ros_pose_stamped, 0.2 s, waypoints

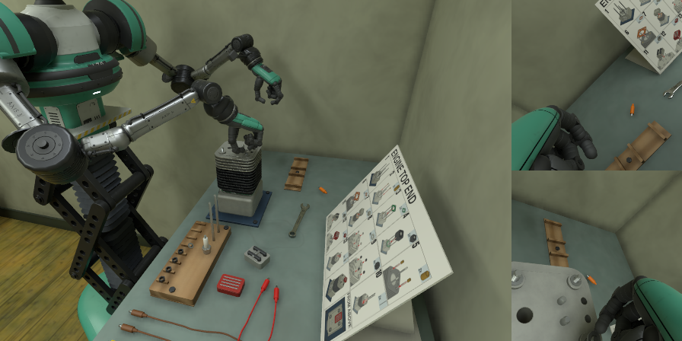R 511 31 217, 6 0 -100, 63 78 4, 3, tips 18 33 106, 18 59 108, 7 44 68, -10 41 61, -22 40 54. L 502 305 273, 0 0 -100, -98 18 0, 10, tips 18 -29 106, 17 -64 108, 6 -43 74, -10 -40 66, -22 -39 59. Base. Camera 747 -676 582, -25 83 -49, 96 28 -1
right_pose: {position: {x: 0.5111, y: 0.0307, z: 0.2169}, orientation: {x: 0.332, y: 0.943, z: 0.009, w: 0.027}}
right_gripper: {position: 0.0032}
right_thumb: {thumb_x: 0.0177, thumb_y: 0.0332, thumb_z: 0.1062}
right_index: {index_x: 0.0182, index_y: 0.0590, index_z: 0.1078}
right_middle: {middle_x: 0.0066, middle_y: 0.0438, middle_z: 0.0678}
right_ring: {ring_x: -0.0099, ring_y: 0.0414, ring_z: 0.0606}
right_little: {little_x: -0.0215, little_y: 0.0402, little_z: 0.0543}
left_pose: {position: {x: 0.5024, y: 0.3045, z: 0.2729}, orientation: {x: 0.639, y: -0.769, z: 0.001, w: 0.002}}
left_gripper: {position: 0.0097}
left_thumb: {thumb_x: 0.0176, thumb_y: -0.0292, thumb_z: 0.1064}
left_index: {index_x: 0.0175, index_y: -0.0644, index_z: 0.1081}
left_middle: {middle_x: 0.0065, middle_y: -0.0435, middle_z: 0.0737}
left_ring: {ring_x: -0.0100, ring_y: -0.0401, ring_z: 0.0657}
left_little: {little_x: -0.0215, little_y: -0.0388, little_z: 0.0592}
base: {forward: 0.0000, left: 0.0000, turn_left: 0.000}

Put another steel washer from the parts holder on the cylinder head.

right_pose: {position: {x: 0.5103, y: 0.0307, z: 0.2155}, orientation: {x: 0.332, y: 0.943, z: 0.010, w: 0.027}}
right_gripper: {position: 0.0007}
right_thumb: {thumb_x: 0.0177, thumb_y: 0.0347, thumb_z: 0.1052}
right_index: {index_x: 0.0188, index_y: 0.0558, index_z: 0.1059}
right_middle: {middle_x: 0.0066, middle_y: 0.0438, middle_z: 0.0680}
right_ring: {ring_x: -0.0099, ring_y: 0.0415, ring_z: 0.0608}
right_little: {little_x: -0.0212, little_y: 0.0402, little_z: 0.0542}
left_pose: {position: {x: 0.5024, y: 0.3044, z: 0.2730}, orientation: {x: 0.639, y: -0.769, z: 0.001, w: 0.002}}
left_gripper: {position: 0.0100}
left_thumb: {thumb_x: 0.0176, thumb_y: -0.0286, thumb_z: 0.1064}
left_index: {index_x: 0.0173, index_y: -0.0642, index_z: 0.1079}
left_middle: {middle_x: 0.0065, middle_y: -0.0436, middle_z: 0.0740}
left_ring: {ring_x: -0.0100, ring_y: -0.0401, ring_z: 0.0658}
left_little: {little_x: -0.0213, little_y: -0.0389, little_z: 0.0593}
base: {forward: 0.0000, left: -0.0001, turn_left: 0.000}
